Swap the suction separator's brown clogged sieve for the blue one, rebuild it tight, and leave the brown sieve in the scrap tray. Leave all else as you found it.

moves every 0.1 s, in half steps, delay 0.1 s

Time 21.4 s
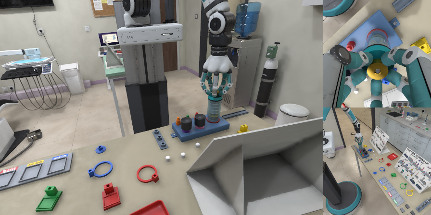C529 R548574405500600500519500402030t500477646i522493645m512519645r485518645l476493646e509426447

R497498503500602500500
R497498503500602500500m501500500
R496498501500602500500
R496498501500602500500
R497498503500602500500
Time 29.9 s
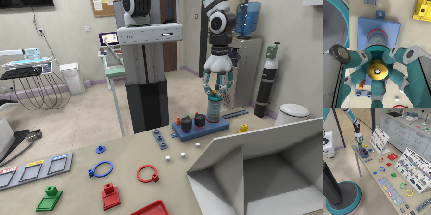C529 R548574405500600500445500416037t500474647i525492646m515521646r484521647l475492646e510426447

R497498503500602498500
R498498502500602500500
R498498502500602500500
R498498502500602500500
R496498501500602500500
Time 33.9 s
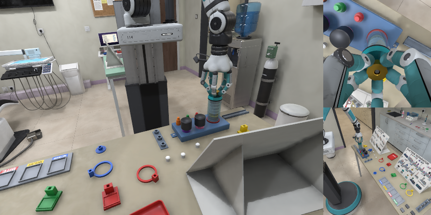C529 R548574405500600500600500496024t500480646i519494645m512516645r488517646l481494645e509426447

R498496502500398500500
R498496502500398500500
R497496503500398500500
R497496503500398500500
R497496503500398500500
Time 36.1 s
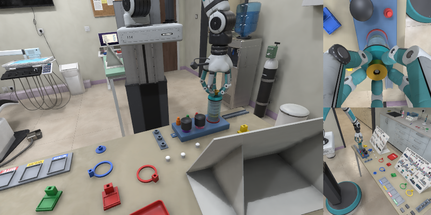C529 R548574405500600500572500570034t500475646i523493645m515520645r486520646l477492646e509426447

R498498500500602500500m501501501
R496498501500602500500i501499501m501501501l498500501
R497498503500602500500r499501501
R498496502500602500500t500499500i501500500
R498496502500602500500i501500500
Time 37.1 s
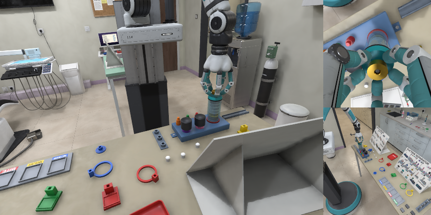C529 R548574405500600500538500408037t500473646i525492646m515521646r484522647l474492647e509426447

R496498501500602498500
R496498501500602498500
R498498502500602500500
R498498502500602500500
R498498502500602500500
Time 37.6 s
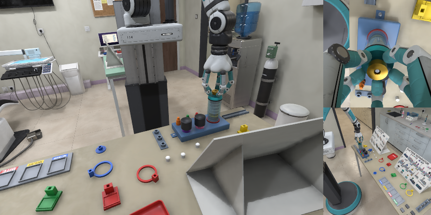C529 R548574405500600500445500417037t500473646i525492646m515521646r484522647l474492647e509426447

R496498501500602500500
R496498501500602500500
R498498502500602500500
R498498502498602500500
R498498502498602500500
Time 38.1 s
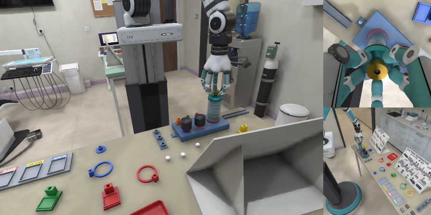C529 R548574405500600500400500499037t500473646i525492646m515521646r484522647l474492647e509426447

R498496502500596500500
R497496503500560500500
R496498501
hold
hold
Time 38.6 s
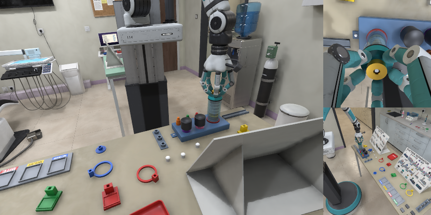C529 R548574405500600500415500552037t500473646i525492646m515521646r484522647l474492647e509426447

R498498502t500501500i499500500m499499500r502498500l502500500
Rt500504500i496501500m497497500r503495500l505501500
Rr503495500l505501500
Rt500504500i496501500m498497500l504501499
R498498502500498500500t500502499i497501499m498497499r503497498l504501498
R498498500500490500500t500505498i493502497m496494497r506493496l508503497
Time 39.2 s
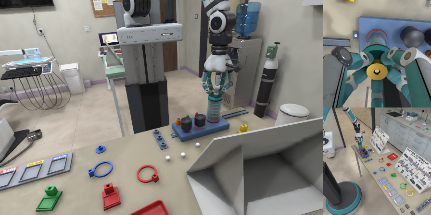C529 R548574405500600500414500552028t500478646i521493646m513518646r487518647l479493646e509426447

R496498501500456500500t500507497i490503495m494491495r507490494l510503495
R496496501500418498500
R498496500500400498500t500507497i490503495m494491495r508491494l511504495
R498496500500398500500t500508496i488503494m493490494r509490493l512505494
R498496502500398500500t500509495i487503493m493489493r509489492l513506493
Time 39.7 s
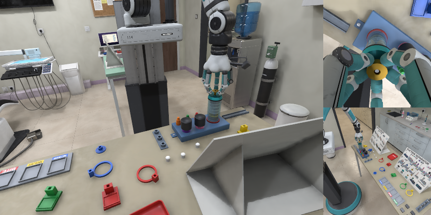C529 R548574405500600500400500492025t500479646i520494646m511516646r488516646l481493646e509426447

R498496502500396500500
R498496502500396500500t500508496
R498496502500398500500r509489493
R498496502500398500500
R498496502500398500500
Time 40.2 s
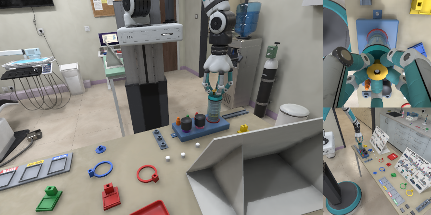C529 R548574405500600500451500413024t500479645i520494646m512516646r488516646l481494646e509426447

R498496502500398500500
R497496503500398500500
R497496503500398500500
R497496503500398500500
R497496503502398500500
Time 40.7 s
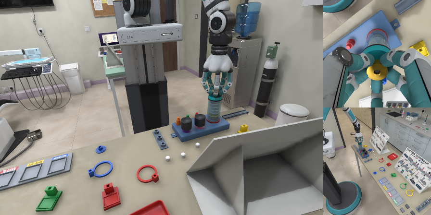C529 R548574405500600500545500411024t500479645i520494645m512516646r488516646l481494646e509426447

R497496503502396500500
R497496503500396500500
R497496503500398500500
R497496503500398500500
R497496503500398500500
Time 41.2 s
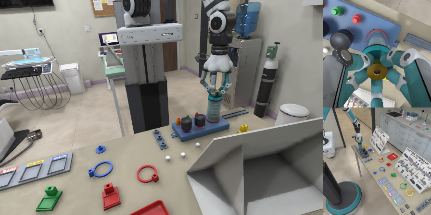C529 R548574405500600500599500487024t500479645i520494645m512516646r488516646l481494646e509426447

R497496503500398500500
R497496503500398500500
R497496503500398500500
R497496503500398500500
R497496503500398500500
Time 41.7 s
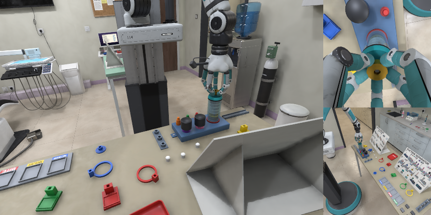C529 R548574405500600500566500575024t500479645i520494645m512516646r488516646l481494646e509426447

R497496503500396500500
R496496501500396500500
R496496501500422500500
R496496501500464500500
hold
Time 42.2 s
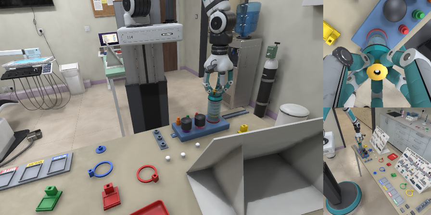C529 R548574405500600500489500599024t500479645i520494645m512516646r488516646l481494646e509426447

hold
Rt500506497i490501495m494492495r507492495l510504494
Rt500502499i497501498m498497498r502497498l503501498
Rt500499500i501500500m501500500r500501500l499500500
R496496501500510500500m501500500
R497496503500546500500t500499500i501500500m501500500r500501500
R498498502498584500500m500501500l500499500
R498498502498600500500t500498500i502499500m501502500r498501500l499499500
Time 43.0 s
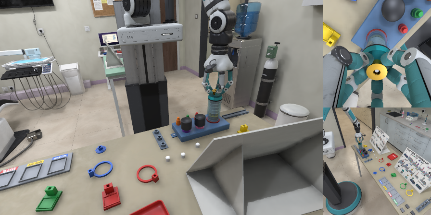C529 R548573405500600500503500600028t500477646i521494646m513517646r487518647l479494646e509426447

R497498503500602498500i502499500
R496498501500604498500t500499500
R498498500500604500500
R498498502500602500500m501501500r500501500l499499500
R498498502500602500500t500499500i501500500m501502500r499502500l498499500
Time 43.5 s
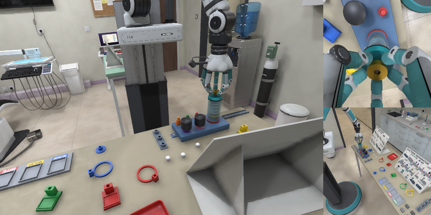C529 R548573405500600500584500554032t500476646i523493646m514519646r485519647l478493646e509426447

R498498502500602500500l497499500
R498498500500602500500t500498501i502499501
R496498501500602500500r500501500
R497498503500602500500
R498498502500602500500
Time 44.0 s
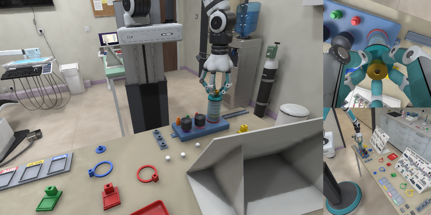C529 R548574405500600500592500461036t500474647i525492646m515521646r484521647l475492646e509426447

R498498502500602498500
R498498502500602498500
R496498501500602500500
R496498501500602500500
R498498502500602500500
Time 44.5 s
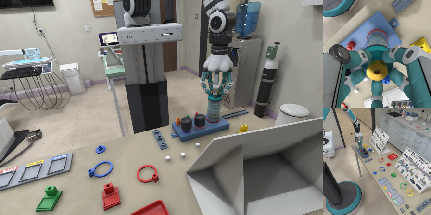C529 R548574405500600500519500402036t500474647i525492647m515521646r485521647l475492646e509426447

R498496502500602500500
R498498502500602500500
R496498501500602500500
R496498501500602500500
R498498502498602500500
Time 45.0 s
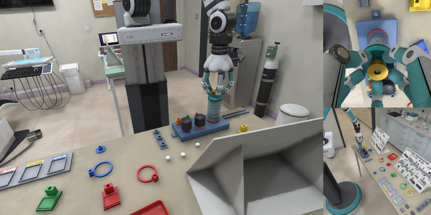C529 R548574405500600501429500429036t500474647i525492647m515521646r485521647l475492646e509426447

R498498502498602500500
R498498502500602498500
R496498501500602498500
R496498501500602500500
R498498502500578500500
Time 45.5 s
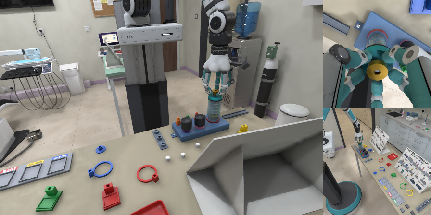C529 R548574405500600500402500519036t500474647i525492647m515521646r485521647l475492646e509426447

R498498502500538500500
hold
hold
R497498503500498500500t500502500i498501500m500499500r501498500l501500500
R498498502500496500500t500505500i495502500m498497500r503496500l504501500
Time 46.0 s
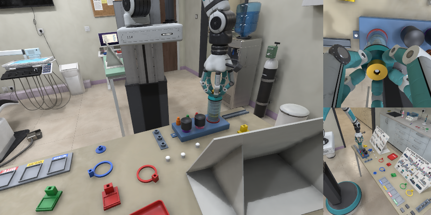C529 R548574405500600500415500552036t500474647i525492647m515521646r485521647l475492646e509426447

R498496500t500505500r503496500
Rt500504500i496501500m498497500l504502500
R497498503500498500500t500503498i497501498m499498499r502497498l503501498
R497498503500490500500t500506496i492503495m496494496r505493495l507503496
R497498503500456500500t500510495i487504493m493490494r508489493l512504494
